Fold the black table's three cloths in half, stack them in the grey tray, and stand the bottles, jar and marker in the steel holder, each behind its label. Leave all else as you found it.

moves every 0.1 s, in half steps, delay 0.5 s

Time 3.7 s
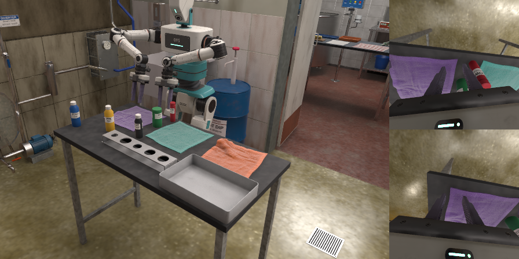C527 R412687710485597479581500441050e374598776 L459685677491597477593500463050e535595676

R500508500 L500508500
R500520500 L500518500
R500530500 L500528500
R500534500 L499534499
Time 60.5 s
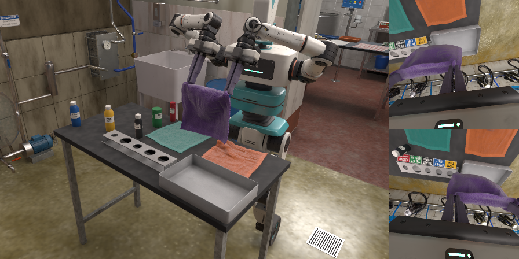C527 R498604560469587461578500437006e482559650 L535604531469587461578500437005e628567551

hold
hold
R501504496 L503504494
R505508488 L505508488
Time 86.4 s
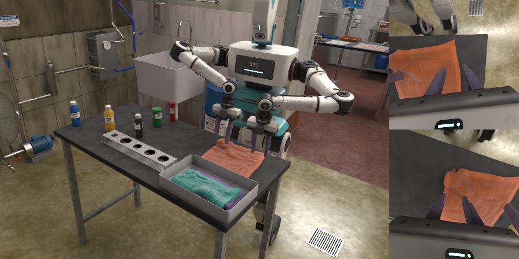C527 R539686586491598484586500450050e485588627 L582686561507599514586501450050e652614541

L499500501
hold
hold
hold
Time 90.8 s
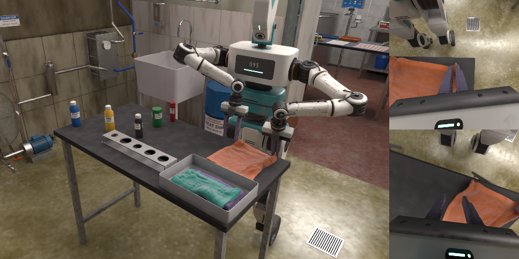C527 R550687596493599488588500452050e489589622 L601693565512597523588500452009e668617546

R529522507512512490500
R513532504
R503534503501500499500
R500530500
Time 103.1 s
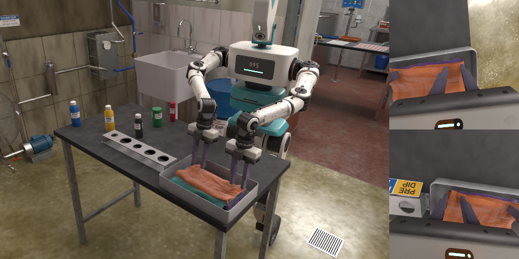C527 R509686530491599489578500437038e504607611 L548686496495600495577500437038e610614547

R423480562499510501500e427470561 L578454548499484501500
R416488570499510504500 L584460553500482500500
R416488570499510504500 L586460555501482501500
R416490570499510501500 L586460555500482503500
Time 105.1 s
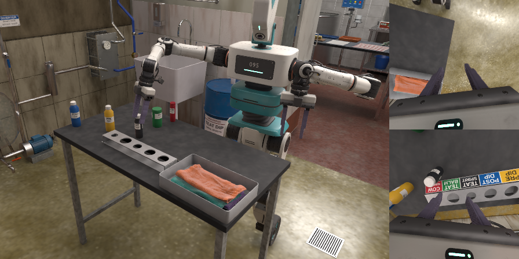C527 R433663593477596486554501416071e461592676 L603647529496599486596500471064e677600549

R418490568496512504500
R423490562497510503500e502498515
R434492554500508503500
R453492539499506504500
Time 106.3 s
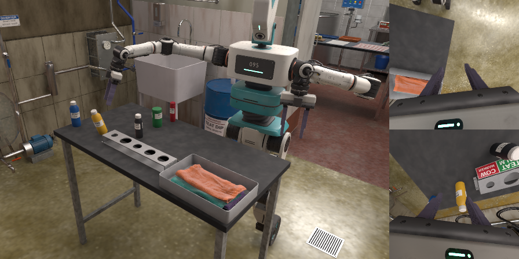C527 R389657630469594487537500407071e462596693 L603647529496599486596500471064e677599549

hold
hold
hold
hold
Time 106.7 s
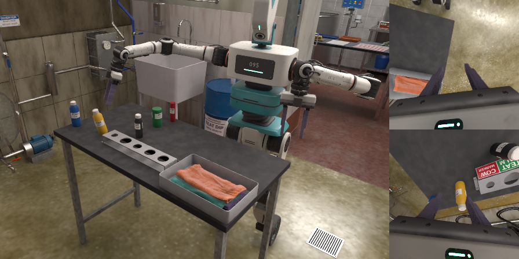C527 R389657630468594488537500407071e461596693 L603647529496599487596500471064e677599549

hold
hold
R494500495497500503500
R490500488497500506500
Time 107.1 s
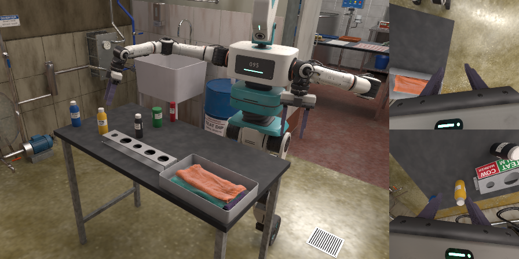C527 R389657630468594488537500407071e461596693 L603647529496599486596500471064e677599549

R486500479496500510500
R482500470495500514500
R479500467495500514500
R478500468495500514500
R484500477495500512500
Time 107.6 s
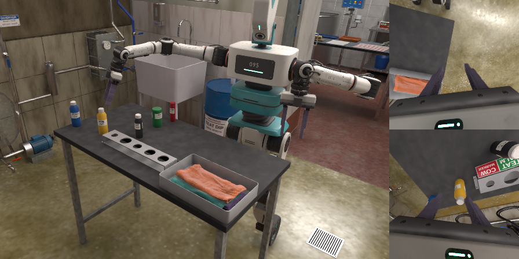C527 R389657629467593487537500407071e461596693 L603647529496599486596500471064e677599549

R489500485496500507500
hold
R499500499499500501500
hold
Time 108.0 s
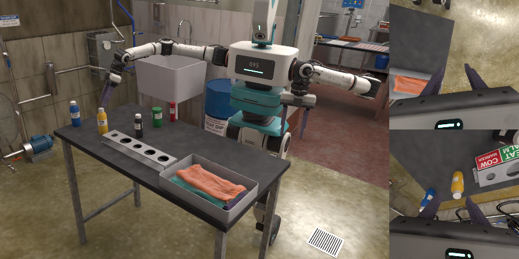C527 R384657622458589484537501407071e461596691 L603647529496599486596500471064e677599549

hold
R499516499
R499536499
R499560499
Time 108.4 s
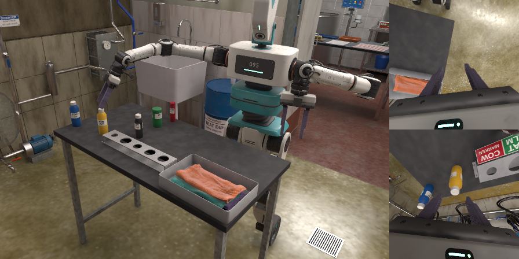C527 R382657620454587482537500407071e461597690 L603647529496599487596500471064e677599549

R500574500
R500566500
R500548500500500500491
R500526500
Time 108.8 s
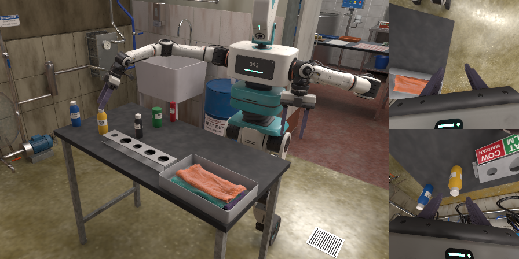C527 R382658619454587481537500407071e461597690 L603647529496599486596500471064e677599549

R500512500
hold
R500500500500500500491
hold
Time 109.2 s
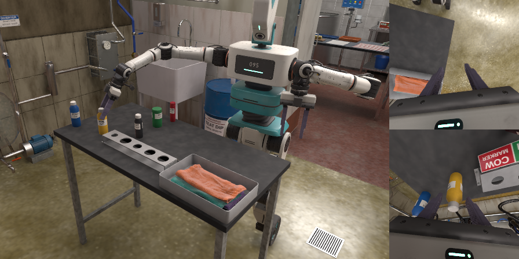C527 R382673619454587482537500407071e460601689 L603647529496599487596500471064e677599549

R500500500500500500491
hold
R500500500500500500491
hold
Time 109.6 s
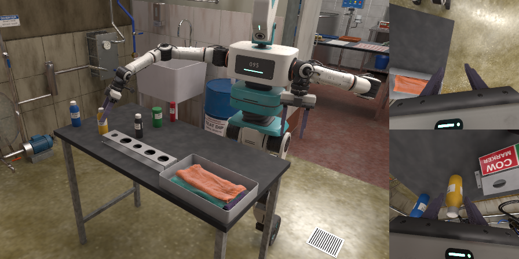C527 R382676619454587482537500407062e460602688 L603647529496599486596500471064e677599549

hold
R501490499
R503480497
R507460493
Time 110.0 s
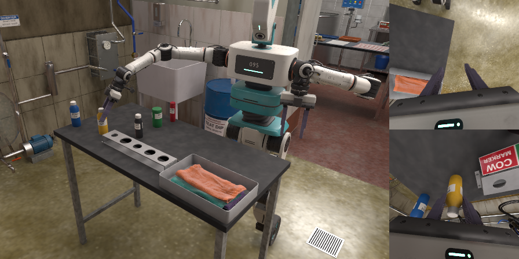C527 R382676619454587482537500407047e460602688 L603647529496599486596500471064e677599549

R515446487e502480504
R529438475e501476501
R542440463e503478500
R555456453e501480490
R564474445
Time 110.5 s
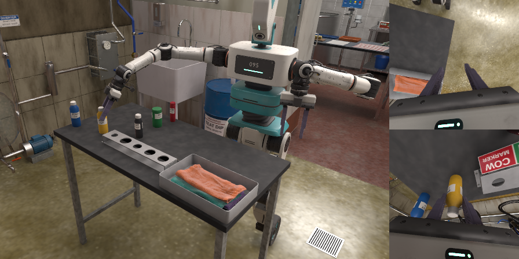C527 R382675619454587482537500407046e460602688 L602647529496599487596500471064e677599549

R571488438
R575496433
R578498430
R578498430
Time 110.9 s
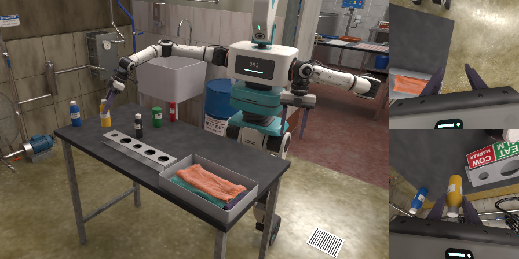C527 R388663614454587482537500407046e461597689 L603647529496599486596500471064e677599549

R577498432
R578500433e508484444
R578498433
R577496432
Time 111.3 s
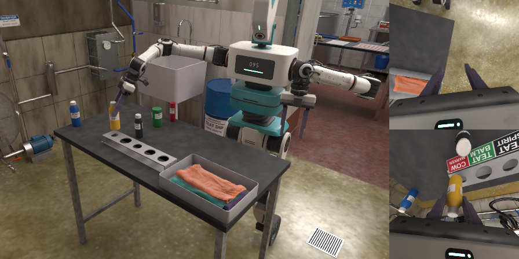C527 R403659601453587482537501407046e461595683 L603647529496599486596500471064e677599549

R577498432
R578500433
R577498432
R577498432
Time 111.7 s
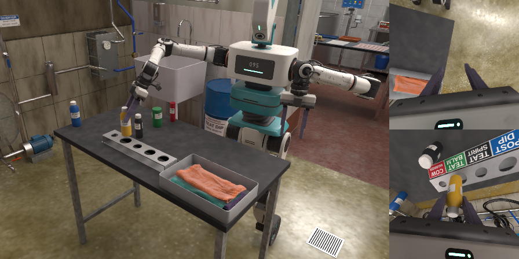C527 R421659585454587482537500407046e462592671 L603647529496599486596500471064e677600549

R578498433
R575498433
R574498435
R570500439
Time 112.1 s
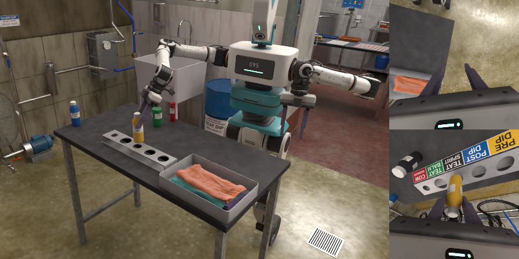C527 R440659568454587482537501407046e465591657 L603647529496599486596500471064e677600549

R557504450
R544504461497498500500
R526506478
R511504491
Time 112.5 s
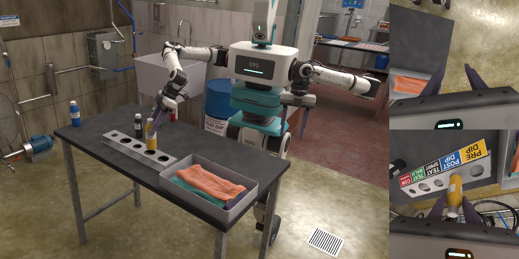C527 R457659553454587482537501407046e473590640 L603647529496599486596500471064e677600549

R503502497
hold
hold
hold
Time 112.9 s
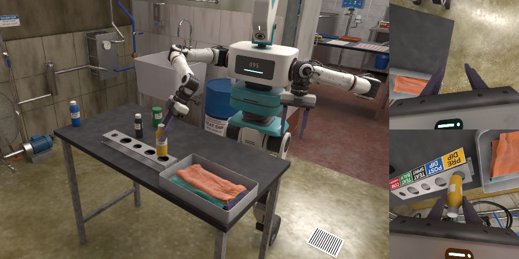C527 R468660544454587482537500407046e482592629 L603647529496599486596500471064e677600549

R501502501
R503506500e504494496
R501510499
R501514499
R501528499
R501536499
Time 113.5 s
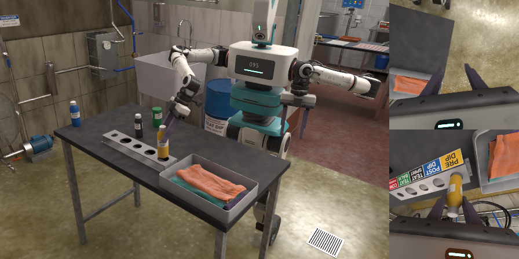C527 R469661542454587481538500407046e483592627 L603647529496599487596500471064e677600549

R501540501
R501540501
R500530500
R500518500
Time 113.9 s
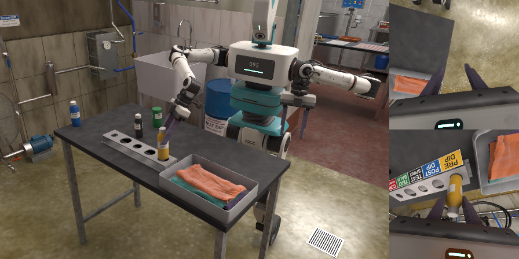C527 R469663542454587481538500407046e483593627 L603647529496599487596500471064e677599549

hold
R501500501
hold
hold
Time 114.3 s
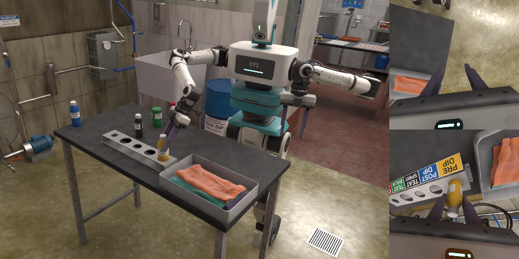C527 R469673542454587481538500407046e483597626 L603647529496599487596500471064e677599549

L489500503
R500500500503502500515 L473500505503504500491
R500498500 L451500509504508498500
R500492500500500500500 L431500513504512498500
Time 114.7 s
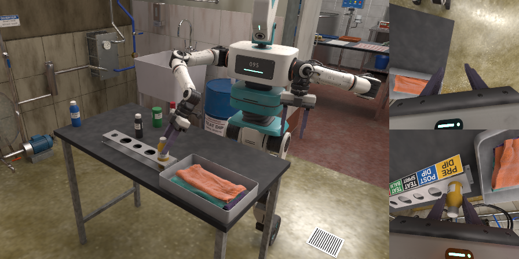C527 R469675542454586481538500407046e484598625 L603647529496599487596500471064e677599549

R500476500 L413500518506514497500
R500458503 L402500521506516497494
R504440504501498499500 L397500520504516498500
R510432507503494497491 L400500519506516500500
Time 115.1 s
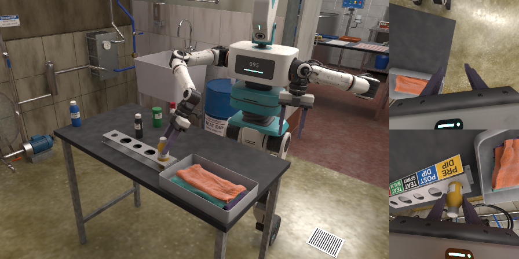C527 R469675542453587482537500407046e484598625 L600647530496599487595500470064e675599548

R520438516505490494500 L409500519506516500500
R529452527510484490500 L423500516503514500500
R542466534512478487500 L444500511503508500500
R550478541515476484500 L466498507501506501500
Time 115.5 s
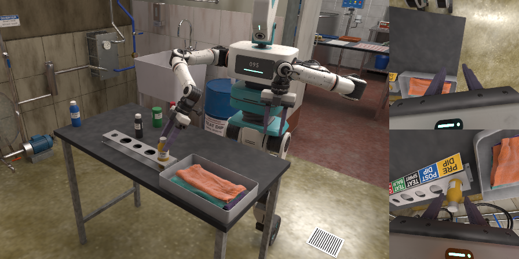C527 R469670542453587482537500407061e484596626 L582647533498600492592499460050e656598542

R553484543513474482500 L485500502e490492502
R554486545515472481500
R554486545516472482500
R554484545515472484500
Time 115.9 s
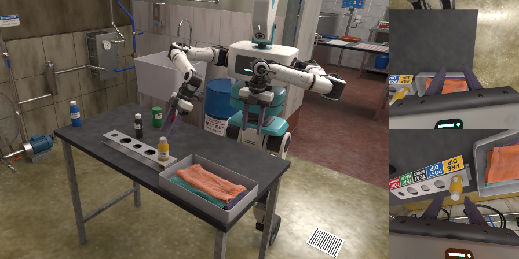C527 R473658545458589481543501410061e481588630 L563647537498600496587500450050e636598540

R554484545515472484500
R551484545516474482500
R547486541515476484500
R538490535512480487497
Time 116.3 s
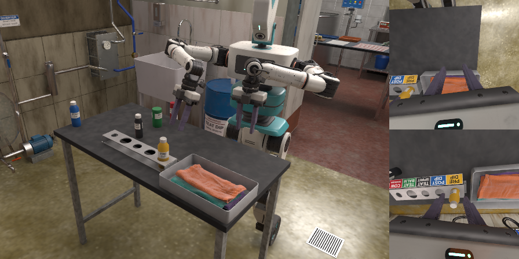C527 R484653554472595483560504420056e477586636 L557647538498600497585500447050e631597541

R528492526508486491500
R518496516505492494500
hold
R501500501
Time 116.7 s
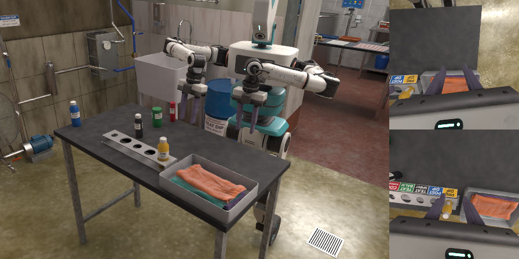C527 R496649564487599490576503436052e475585640 L557647538498600497585500447050e632597541

hold
hold
hold
hold
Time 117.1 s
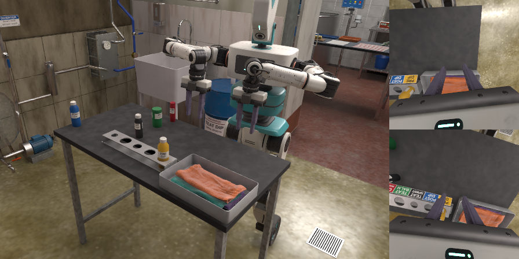C527 R503647570497600496585501447049e474585641 L557647538498600497585500447050e632597541

B500500503
B500500510
B501500520
R503500497 L503500500 B501500531
B501500541
R503500500500498500500 B501500550
B501500558
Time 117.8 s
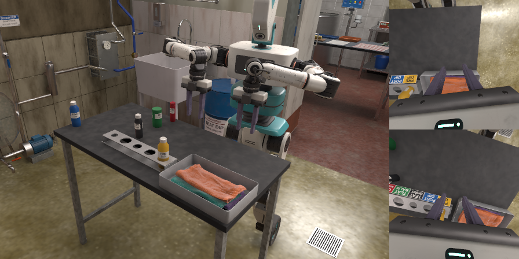C527 R504647571498600497585500447049e474585640 L557647538498600497585500447050e632597541

R501500499 L501500499 B502500565
B502500570
B502500574
B502500576
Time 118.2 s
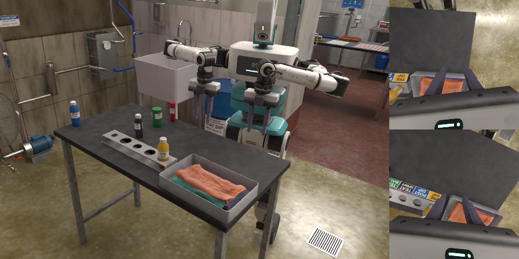C527 R514647561498600497590500457049e476585629 L571647534498600497590500457050e643597544

B502500577
L501500501501498499500 B502501577
B502501575
B502500571
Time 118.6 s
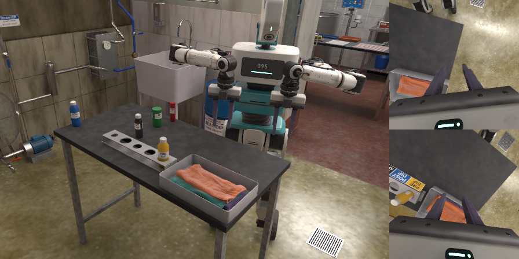C527 R536647545499600497597500477049e484585606 L597647531499600497597500476050e664597555

B501500566
L497498500 B501500560
B501500552
L499500499 B501500544
